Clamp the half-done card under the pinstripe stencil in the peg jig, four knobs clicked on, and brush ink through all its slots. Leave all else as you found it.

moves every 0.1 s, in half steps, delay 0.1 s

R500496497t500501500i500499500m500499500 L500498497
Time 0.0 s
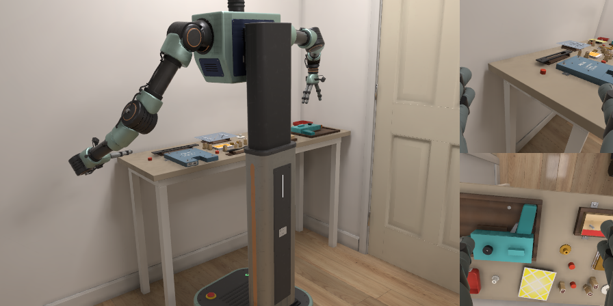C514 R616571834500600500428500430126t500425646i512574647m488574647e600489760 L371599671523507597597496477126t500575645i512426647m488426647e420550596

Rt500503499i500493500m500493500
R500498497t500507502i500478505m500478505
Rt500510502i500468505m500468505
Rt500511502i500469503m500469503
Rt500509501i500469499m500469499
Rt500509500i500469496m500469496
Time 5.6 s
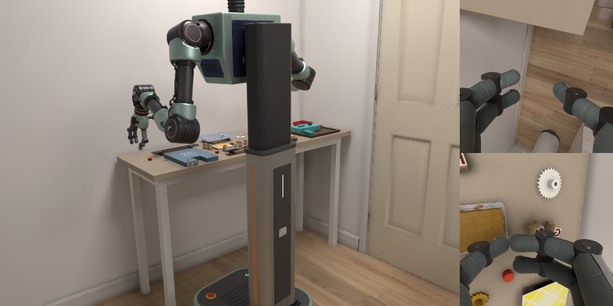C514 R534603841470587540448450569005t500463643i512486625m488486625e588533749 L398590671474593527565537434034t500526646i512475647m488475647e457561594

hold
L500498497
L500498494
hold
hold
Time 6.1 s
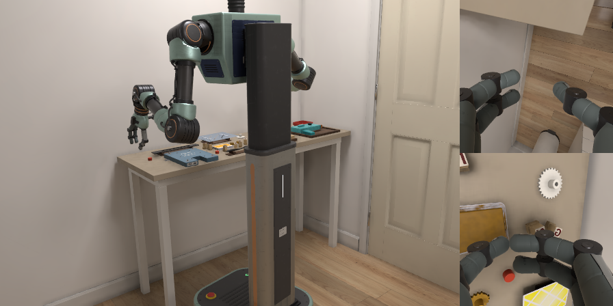C514 R534603841470587540448450569005t500463643i512486625m488486625e588533749 L398590671474593527565537434034t500526646i512475647m488475647e457561593

hold
B502495497
B507483490
B513469483
B517458477
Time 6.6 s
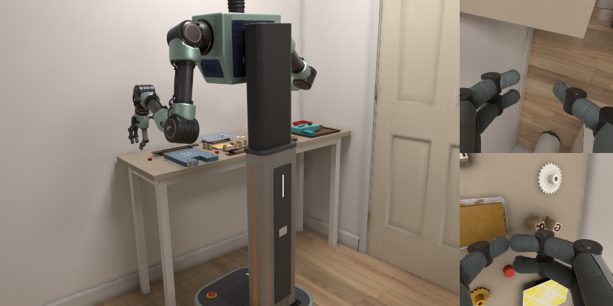C514 R537602842471586541448450569005t500463643i512486625m488486625e590533751 L399590674475593528564538433034t500526646i512475647m488475647e457561597

B520450472
B520449471
B519453473
B515462478
B510475486
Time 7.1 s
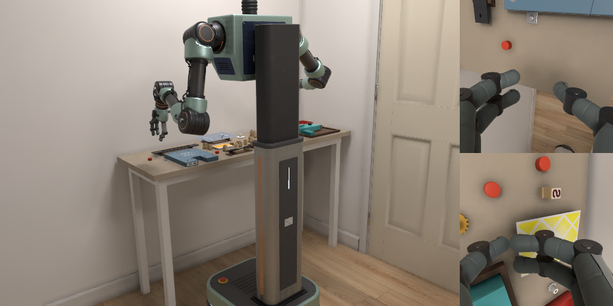C514 R570604866474587543456450575005t500463643i512486625m488486625e612533768 L415590713477593529557537426034t500526646i512475647m488475647e464561628

B504490494
hold
hold
L497498497500500500500
hold
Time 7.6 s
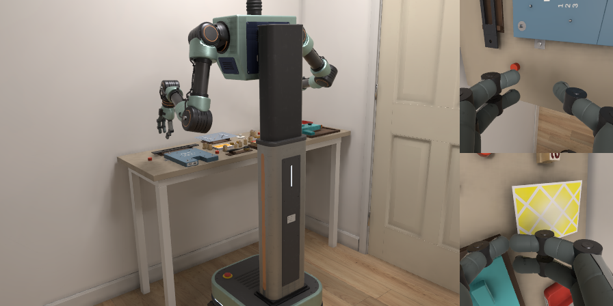C514 R578602869476586544458450575005t500463643i512486625m488486625e619533771 L419590720478593530555537425034t500526646i512475647m488475647e466561635

L506498506
hold
hold
hold
hold
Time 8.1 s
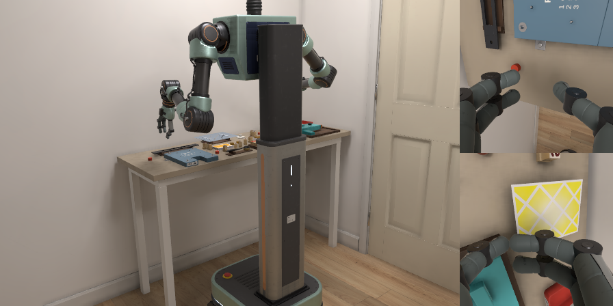C514 R578603870476587544458450576005t500463643i512486625m488486625e619533772 L420590721478593530555537425034t500526646i512475647m488475647e467561636

R497514503t500501499
R496532510501500501500
R492548514504500501500t500501499
R490554516504500501500t500501499
R492550511504500501500t500502499
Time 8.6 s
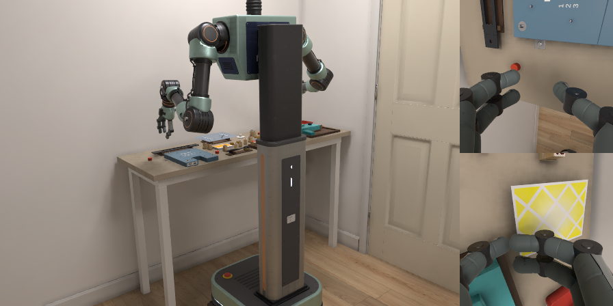C514 R577610872475586545458449575004t500464642i512486625m488486625e612538772 L420590721478593530555537425034t500526646i512475647m488475647e467561637

R493540507t500502499
R496526504504500501500
R496516504506500503500
R496506510510500504500
R493498513514500508500
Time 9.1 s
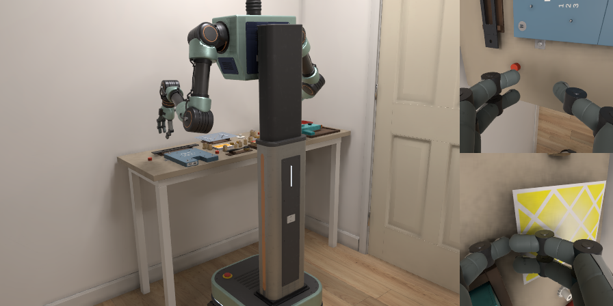C514 R575620875473584548459445573002t500467640i512486625m488486625e603543774 L419590721478593530555537425034t500526646i512475647m488475647e467561636

R492496511514500508500
R494496509511502506500
R496496504
hold
hold
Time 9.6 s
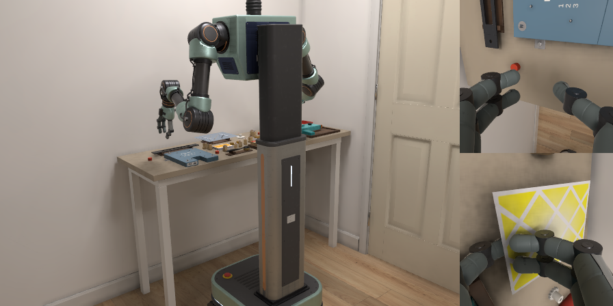C514 R573620879469577556463436567002t500467640i512486625m488486625e602544773 L419590721478593530555537425034t500526646i512475647m488475647e467561636

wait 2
R500494497
R501494496
hold
R500496497
hold
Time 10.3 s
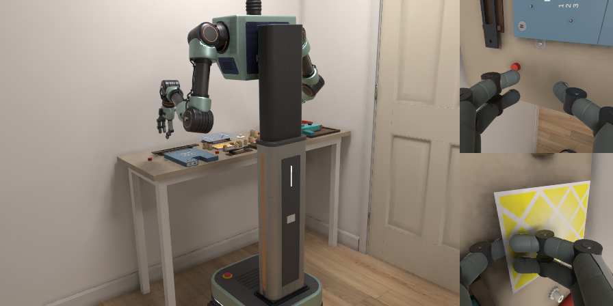C514 R573619878469577556463436567002t500467640i512486625m488486625e603544773 L420590721478593530555537425034t500526646i512475647m488475647e467561636

hold
Rt500510499
hold
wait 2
Rt500503498
Rt500502499
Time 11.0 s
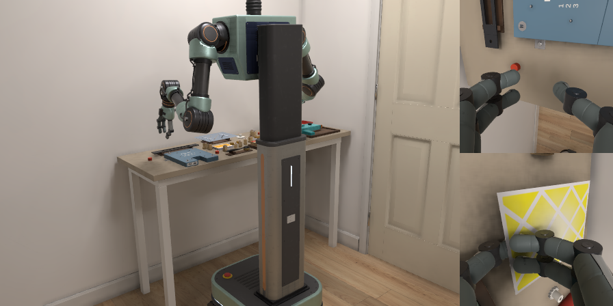C514 R573619878469577556463436567000t500476640i512486625m488486625e603544773 L419590721478593530555537425034t500526646i512475647m488475647e467561636

Rt500501499
Rt500501499i500501500m500501500
Rt500500499
Rt500500498
hold
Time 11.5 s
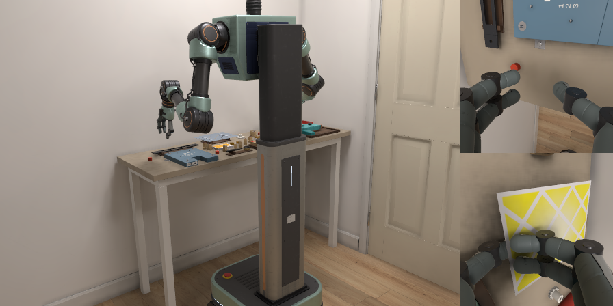C514 R573619878469577556463436567000t500476639i512486624m488486624e603544773 L419590721478593530555537425034t500526646i512475647m488475647e467561636

Rt500502498
R500496497t500505498i500499501m500499501
R500490497t500507498
R500482497t500509497i500498501m500498501
R500472497t500510497
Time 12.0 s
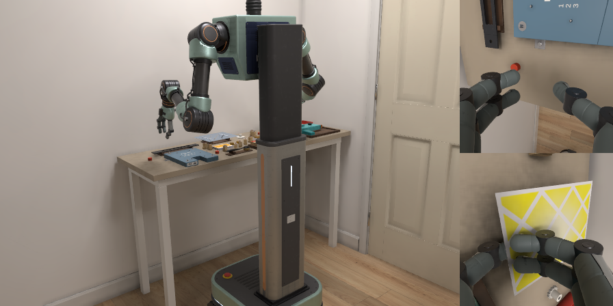C514 R573618878469577556463436567000t500476638i512486625m488486625e603543773 L419590721478593530555537425034t500526646i512475647m488475647e467561636

R501462496t500511497
R503442494
R500428489501498501500
R479434473506496500500
R456452454510492501500
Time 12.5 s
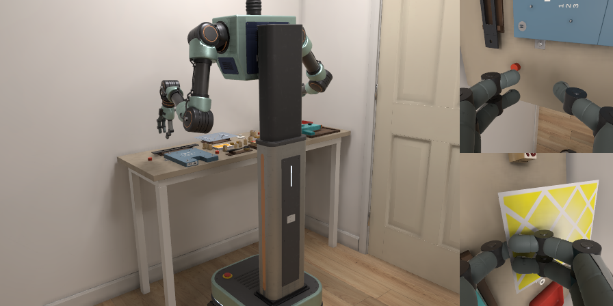C514 R573605877469576557462435566000t500478639i512485624m488485624e613539771 L420590721478593530555537425034t500526646i512475647m488475647e467561636

R439474439513490504500
R430490431514488503500
R426496427513488504500
R430494425511488506500
R433496423509492506500
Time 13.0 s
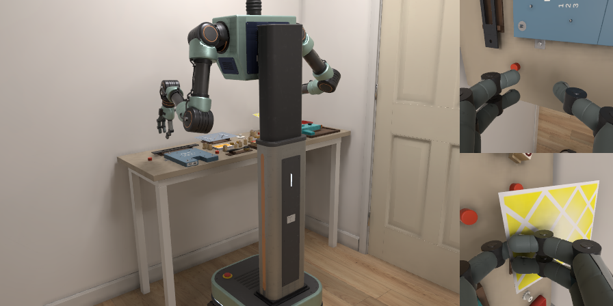C514 R555600859461568562458427554000t500478639i512485624m488485624e621538761 L419590721478593530555537425034t500526646i512475647m488475647e467561636

R435496421507494504500
R436496420
R436498417501500501500
R440500413499508501500
R444500411496514499500
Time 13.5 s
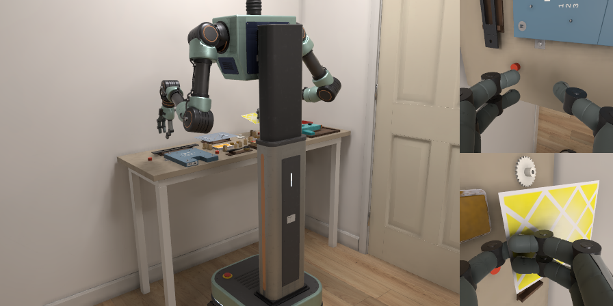C514 R537599837458565564459424550000t500478639i512485624m488485624e618547746 L419590721478593530555537425034t500526646i512475647m488475647e467561637

R450500414490518496500
R454502413486524497500
R464502422483524497500
R474504438483520497500
R481504456487514499500
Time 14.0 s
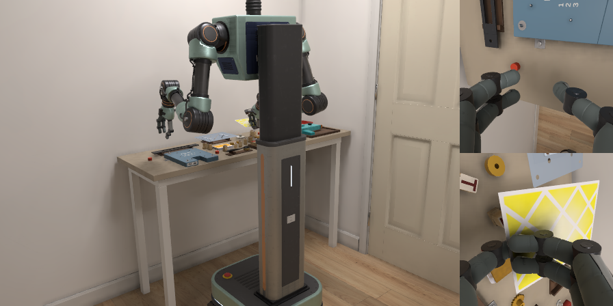C514 R526600815473573563469432566000t500478639i512485624m488485624e595560719 L419590720478593530555537425034t500526646i512475647m488475647e467561637

R489502472490510499500
R496500484
hold
hold
hold
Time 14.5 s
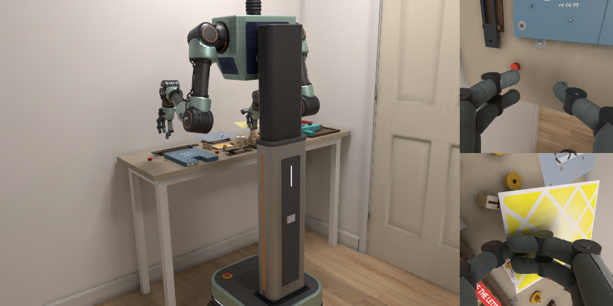C514 R524601809477577560472436572000t500478639i512485624m488485624e584561710 L419590721478593530555537425034t500526646i512475647m488475647e467561637

hold
hold
R501500501
hold
hold
hold
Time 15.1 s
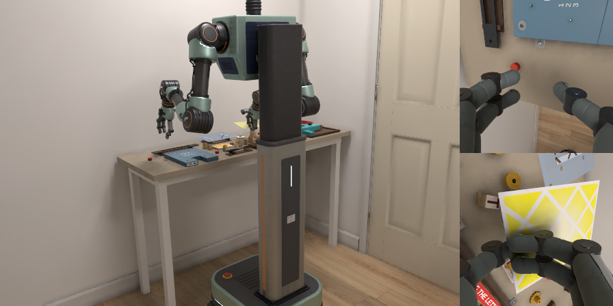C514 R524601810477577560472436571000t500478639i512485624m488485624e584562711 L419590721478593530555537425034t500526646i512475647m488475647e467561636

B499502501
B496509504
B492519509
B487530515
B483539519
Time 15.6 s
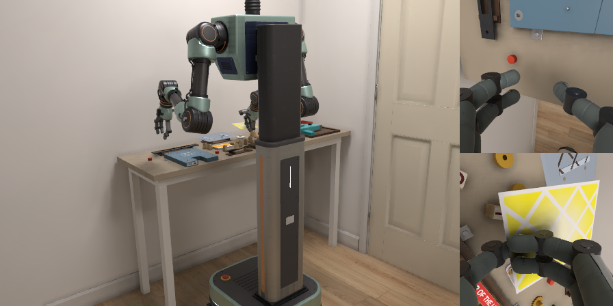C514 R519602805476577559471436571000t500478639i512485624m488485624e582562708 L416590714477593529556537426034t500526646i512475647m488475647e466561632

B480547523
R497496494 B477551525
B475555527
B474558529
B474559529
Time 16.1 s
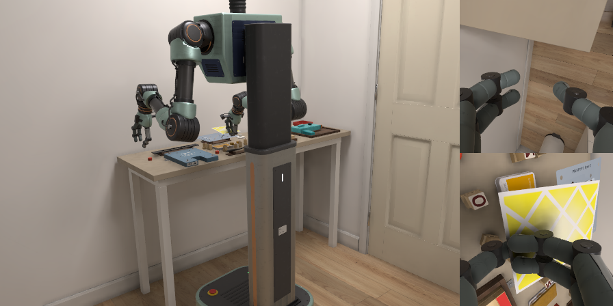C514 R492601776470577557464436568000t500478639i512485624m488485624e566562687 L398590675475593527563537432034t500526646i512475647m488475647e456561601

B474557529
B474555528
B476552526
B480546522
B483539519
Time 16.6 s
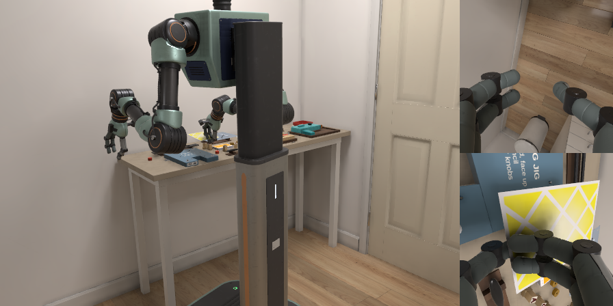C514 R466601740465577554457436563000t500478639i512485624m488485624e548562660 L384590630472593525570537439034t500526646i512475647m488475647e449561562

B486530515
B491521511
R504502504 B495512506
hold
hold
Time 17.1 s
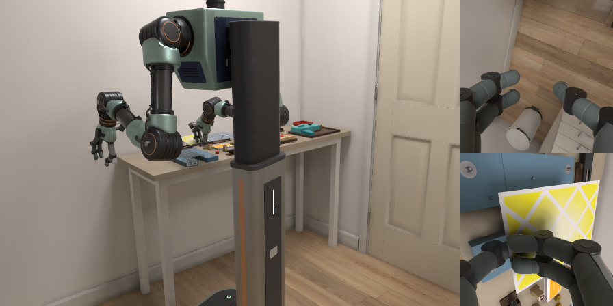C514 R457601725462577552454436561000t500478639i512485624m488485624e541562647 L379590611471593524572537442034t500526646i512475647m488475647e448561544

hold
hold
hold
hold
hold
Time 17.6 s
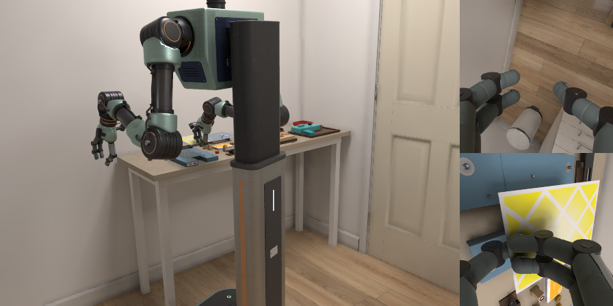C514 R457601726462577552454436562000t500478639i512485624m488485624e541562646 L379590612471593523572537442034t500526646i512475647m488475647e447561544

hold
hold
R497512503499500499500
R492528506496500499500
R486544511494502497500
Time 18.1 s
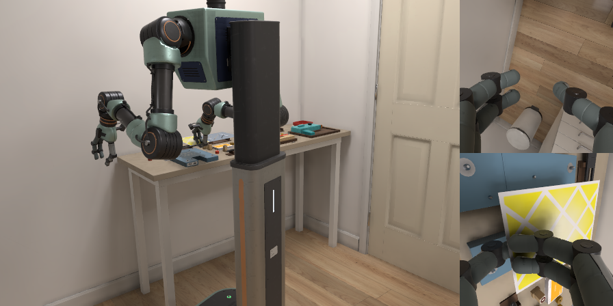C514 R456604726463577551454437562000t500478639i512485624m488485624e541562647 L379590612471593523572537442034t500526646i512475647m488475647e447561544

R485552516493502496500
R486548514494502497500
R492540509497500497500
R497532503497500497500
R500524500
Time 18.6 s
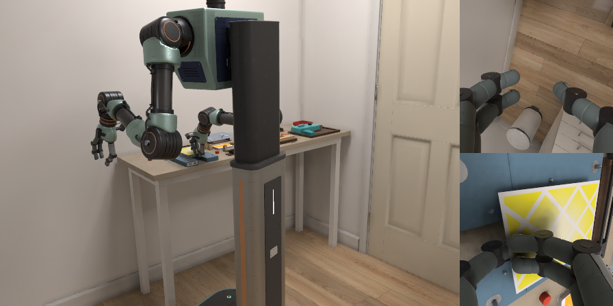C514 R453617729466581548453441566000t500478639i512485624m488485624e535564652 L379590612471593523572537442034t500526646i512475647m488475647e447561544

R501512499
hold
hold
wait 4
R500500500
R500504500501500501500
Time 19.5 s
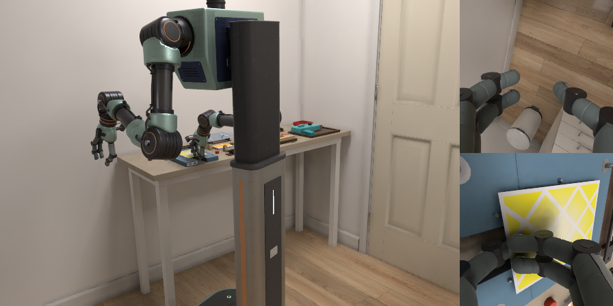C514 R453619729466581547453442566000t500478639i512485624m488485624e534564653 L379590612471593523572537442034t500526646i512475647m488475647e447561544

R501506499
R501508499
R501504499
hold
hold
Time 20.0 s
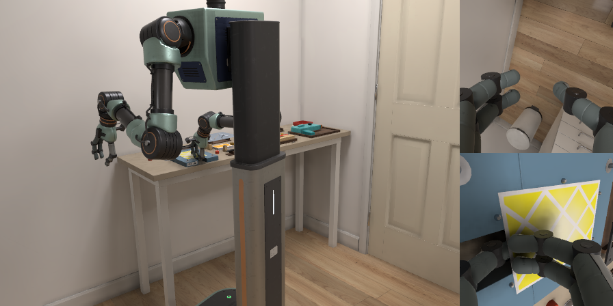C514 R452621729466581548453441566000t500478639i512485624m488485624e534564653 L379590612471593523572537442034t500526646i512475647m488475647e447561544

hold
hold
Rt500491501i500502501m500502501
Rt500488502i500503501m500503501
Rt500489502i500504502m500504502
Rt500491501i500502501m500502501
Rt500497499i500499500m500499500
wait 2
